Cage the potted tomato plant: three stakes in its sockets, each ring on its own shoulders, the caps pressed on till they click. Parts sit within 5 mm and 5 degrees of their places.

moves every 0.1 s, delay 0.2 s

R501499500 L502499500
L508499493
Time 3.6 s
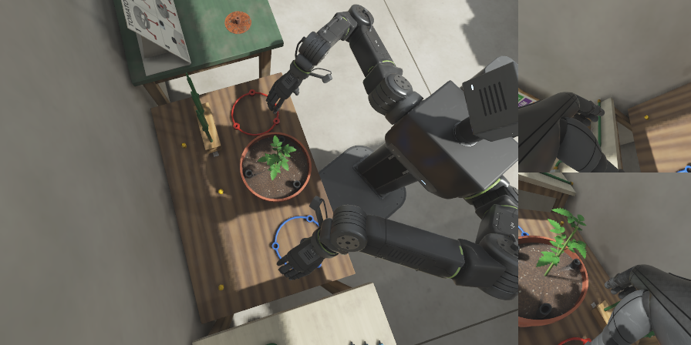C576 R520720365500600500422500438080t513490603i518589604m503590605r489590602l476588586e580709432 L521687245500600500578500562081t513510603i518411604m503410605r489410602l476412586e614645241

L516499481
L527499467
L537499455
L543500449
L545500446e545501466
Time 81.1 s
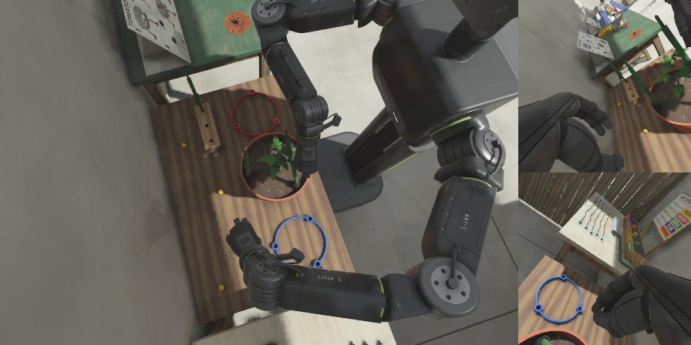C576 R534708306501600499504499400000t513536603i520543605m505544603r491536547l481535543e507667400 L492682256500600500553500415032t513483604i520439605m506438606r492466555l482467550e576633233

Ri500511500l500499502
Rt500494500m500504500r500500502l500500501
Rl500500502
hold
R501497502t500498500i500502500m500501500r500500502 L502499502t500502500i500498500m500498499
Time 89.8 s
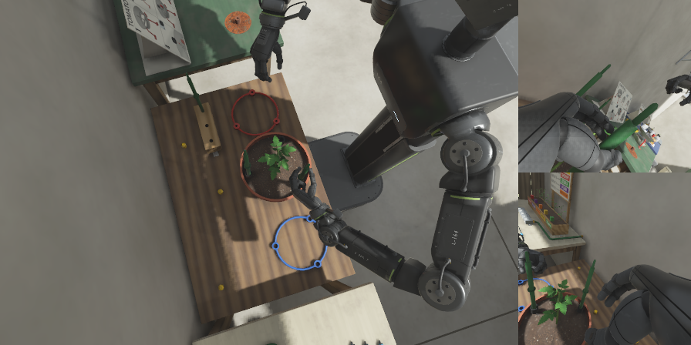C576 R508677366529592474433500426035t512515604i520564605m505564605r492534556l482533550e539651463 L533716305508500600600500492025t512480605i519443605m505443606r492465549l482466544e606680228

Lr500501504l500501503
Re499507498 Lr500500502
Re498514498 Ll500500502
Re497520497 Li501499500
Re496523495
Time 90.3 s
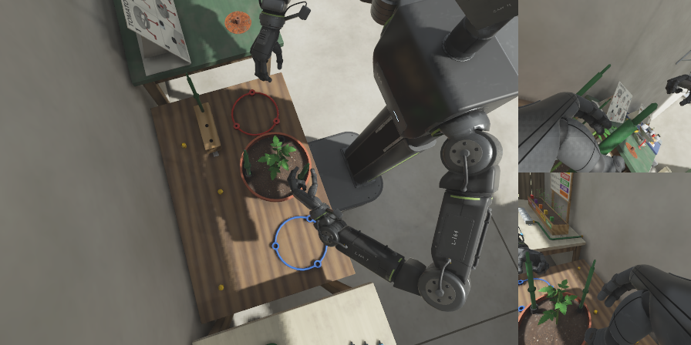C576 R508677366529592474433500426035t512515604i520564605m505564605r492534556l482533550e539652463 L533716305508500600600500492036t512485605i519437605m505437605r492466555l482467549e606680228

Re495525493
Re496529493
Re494533488
R500500501499501500500e496537487 L501500498
R495504505497504500500e505530496 L500500485
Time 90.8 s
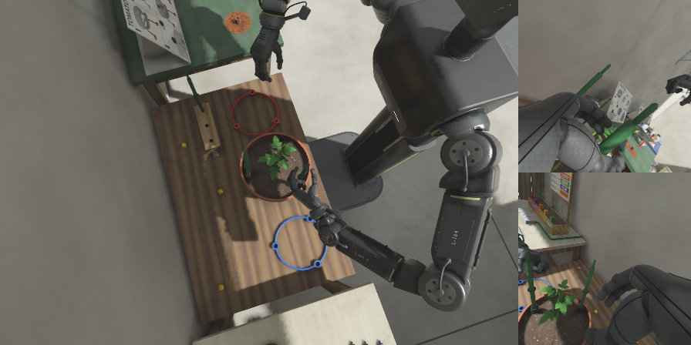C576 R508677366529592474433500426035t512515604i520564605m505564605r492534556l482533550e538660461 L533717305508500600600500492036t512485605i520436605m505437605r492466556l482467550e606680228

R489509511494509499500e517516508 L499500470499499500500
R482514517490513499500 L498501459494496499500
R477518522487517498500 L499502458489491498500
R474520524486519498500 L500502463485488497500
R474521525485520498500e533458525 L500502472483486496500
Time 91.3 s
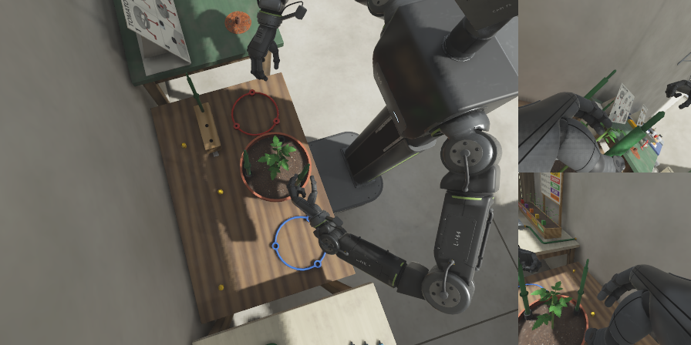C576 R504679368527590466427496431035t512515604i520564605m505564605r492534556l482533550e541669461 L532717297507502600600499493036t512485605i520436605m505437605r492466556l482467550e608677227

R475519523486519499500e525468517 L500502479483486496500
R477518521488517499500e520496509 L501503484484487497500
R478518519488517499500 L501503487484487497500
R477519521487518498500 L501503487483487497500
R476521524486520498500 L500503486481487497500
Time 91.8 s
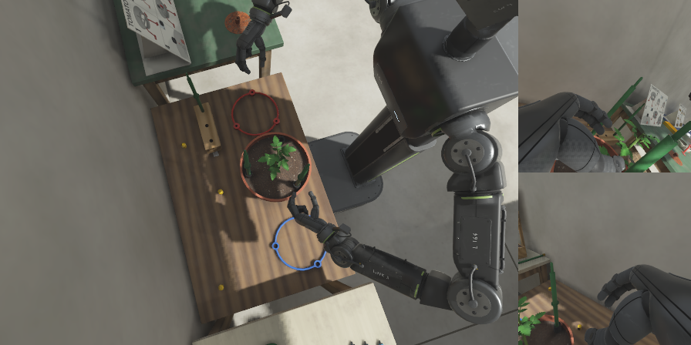C576 R494687376518580443412487454035t512515604i520564605m505564605r492534556l482533550e554659470 L531719286490523597599495512036t512485605i520436605m505437605r492466556l482467550e616669224

R475522525486520498500 L501504485480487497500
R474523525485521498500 L501504484479489496500
R474523524485521498500 L500505483478491496500
R474523523485521498500 L499505482476494497500
R474523523485520498500 L498506481476497497500
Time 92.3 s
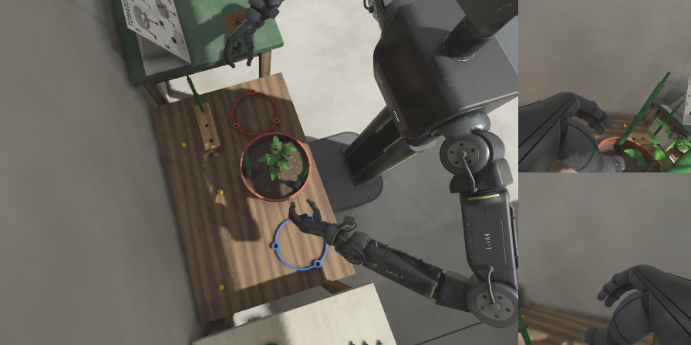C576 R483694385502567426403483481035t512515604i520564605m505564605r492534556l482533550e562675469 L530721279475548584595497531036t512485605i520436605m505437605r492466556l482467550e623664224

R474523522485520498500 L498505481476501498500
R474523522485520498500 L498505481476505498500
R474523521485521498500 L498506481477508498500
R474524521485521498500 L498506482478511497500
R474525520484521498500 L498506482479513497500
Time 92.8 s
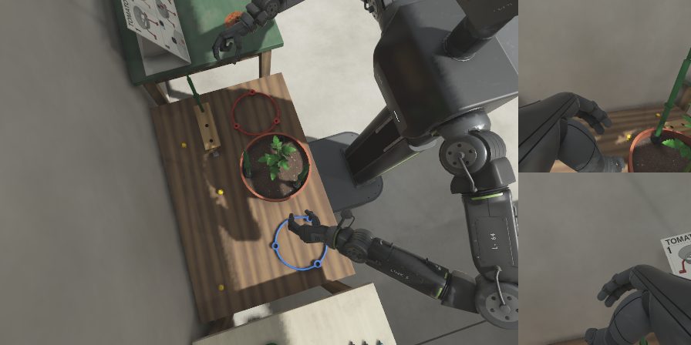C576 R471703394481550416402485513035t512515604i520564605m505564605r492534556l482533550e567688464 L529724271474573563594504534036t512485605i520436605m505437605r492466556l482467550e624662223

R474527518484521499500 L498506483479514497500
R474531515485521500500 L497505483479514497500
R474535512485521502500 L497506483479515497500
R475540509485521503500 L497506484480515497500
R476546505486521505500 L498506484480515497500
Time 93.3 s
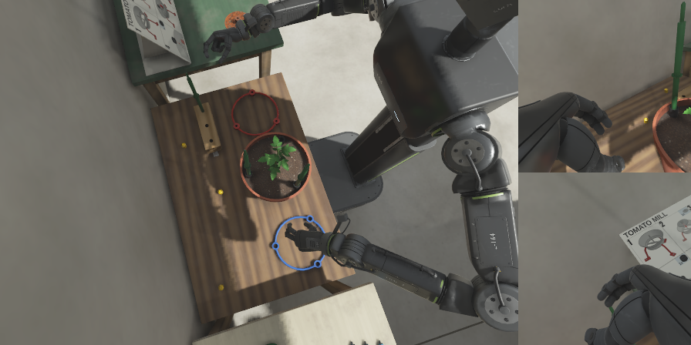C576 R459713403457532415410493543035t512515604i520564605m505564605r492534556l482533550e570706450 L528728263486590541598508515036t512485605i520436605m505437605r492466556l482467550e621661223

R478552500487521506500 L498506484480514497500
R479558496488521508500 L498506484479514497500
R481558493489520508500 L498506485481513497500e491507501
R483552493491517508500 L499505488484511498500e494507501
R487541493493514506500 L499503491488508498500
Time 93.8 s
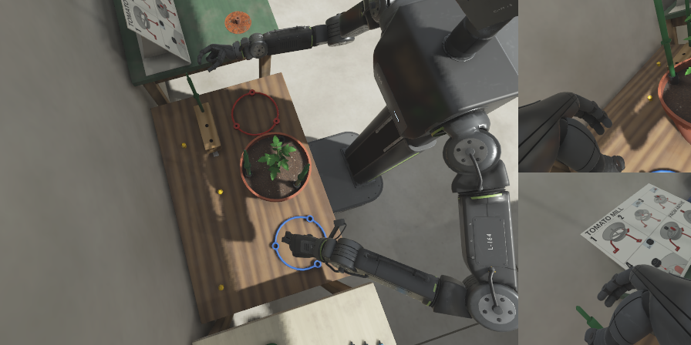C576 R448731406433513427426498567035t512515604i520564605m505564605r492534556l482533550e568718431 L527731255497599516600505493036t512485605i520436605m505437605r492466556l482467550e618662223

R492524495 L500502495493505499500
R497511497498504502500
hold
hold
hold
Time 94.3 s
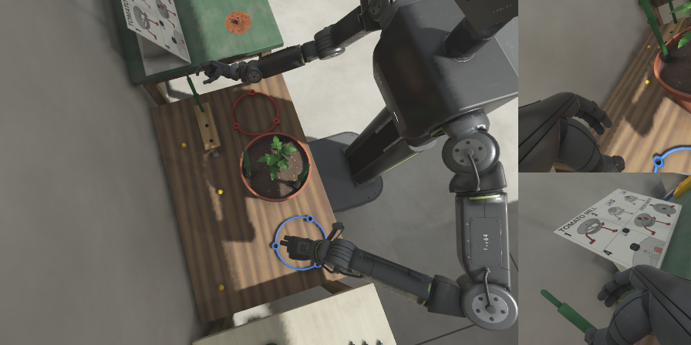C576 R443746405421500439439500579035t512515604i520564605m505564605r492534556l482533550e560720421 L527732251500600501598500482036t512485605i520436605m505437605r492466556l482467550e616664223

R491499493
R482499487t500503500i500498500m500497500
R476499481t500506500i500495500m500495500 L501499500
R475499481m500495500
R482498486t500504500i500496500m500495500
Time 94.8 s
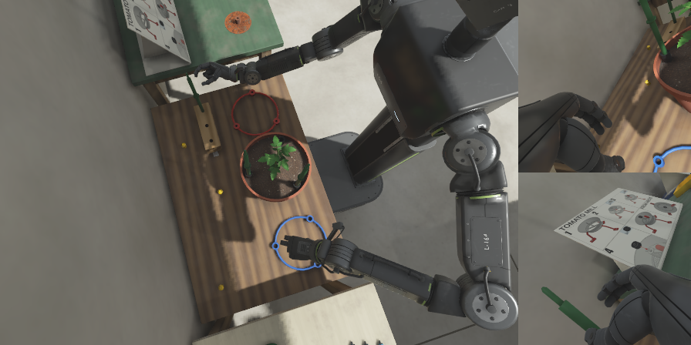C576 R441746403421500439439500579034t512516604i520563605m505563605r492534556l482533550e557719420 L527732251500600500598500482036t512485605i520436605m505437605r492466556l482467550e616664223

Rt500504500i500496500m500495500
Rt500504500i500496500m500495500
Rt500504500i500496500m500495500
Rt500504500i500496500m500495500
Rt500504500i500495500m500495500
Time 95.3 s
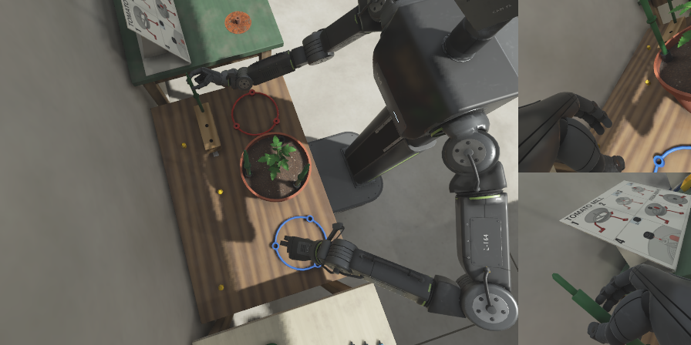C576 R434746398421500439439500579019t512523604i520556605m505555605r492534556l482533550e549717415 L527732251500600501598500482036t512485605i520436605m505437605r492466556l482467550e616663223

Rt500504500i500495500m500495500
Rt500499500i500495500m500500499
Rt500502499i500498500m500498499
Rt501509497i499498499m500495498r500500499
Rt502517495i499495498m499492497r500500497l500500498
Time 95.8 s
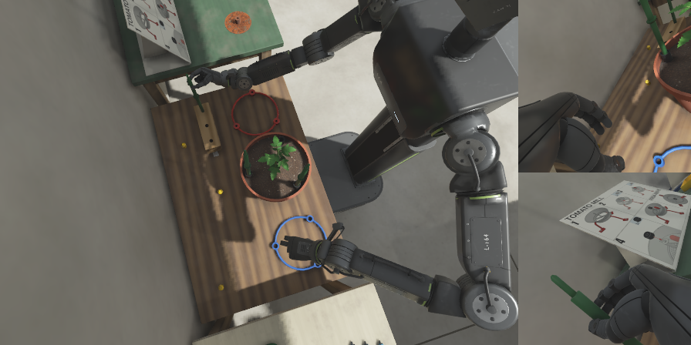C576 R434746398421500439439500579012t513525605i520550606m505550606r492534556l482533550e549717415 L527732251500600501598500482036t512485605i520436605m505437605r492466556l482467550e616664223

Rt502520493i499492497m499490496l501500498
R501500500499501500500i499492497
Rr500500498l501500498
Rm500490495r500500498
R501500501500500500500r500500498l500500498
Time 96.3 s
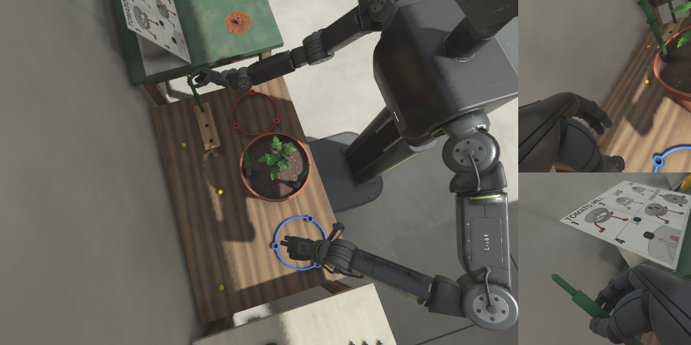C576 R434746398420500439439500580009t513528604i520549605m505549606r492534553l483533548e549717415 L527732251500600501598500482036t512485605i520436605m505437605r492466556l482467550e616663223

hold
Rr500500498l500500498
hold
R501492500
R501478500r500501498l500501499
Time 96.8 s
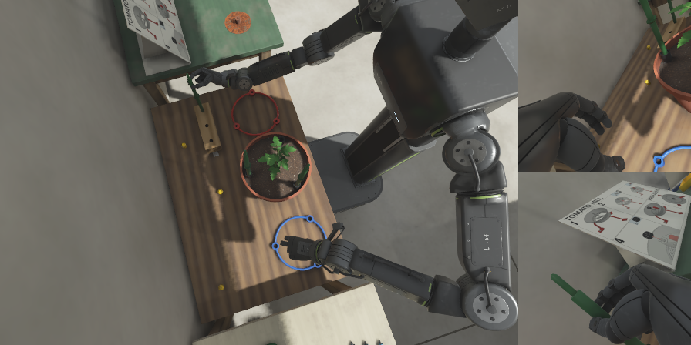C576 R434746398420500440440500580009t513528604i520549605m506549605r492534550l482533545e549717414 L527732251500600501598500482036t512485605i520436605m505437605r492466556l482467550e616664223

R500459500
R501443500
R505435498500498500500
R513433496500494501500r499501499l500501499
R522437493500488501500
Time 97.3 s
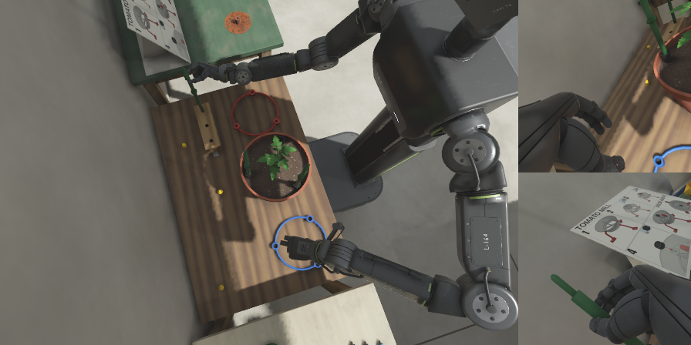C576 R433733397420500440440501580009t513528604i520549605m506549605r492535548l482534544e554720411 L527732251500600500598500482036t512485605i520436605m505437605r492466556l482467550e616663223

R531443488500483501500
R537448484500479501500e522503529
R540451481500477501500e520498554
R541455478500475501500
R543459476499474500500
